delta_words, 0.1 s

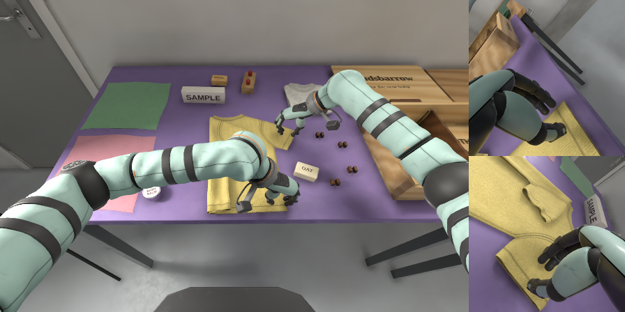R 163 489 448, 1 100 0, -94 0 34, 22, tips 13 22 104, 18 57 105, 3 57 105. L 110 489 219, 0 100 0, -100 0 -4, 22, tips 13 -22 104, 18 -57 105, 3 -57 106. Base. Head 0 45. Camera 515, 0 81 59, 100 0 0

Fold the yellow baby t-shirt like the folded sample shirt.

R left 1 down 4 tipaway 0t500499501i500500500m500500500 L right 1 down 5 tipaway 0 close 1t500500500i500500500m500500500 B500500500 E500500
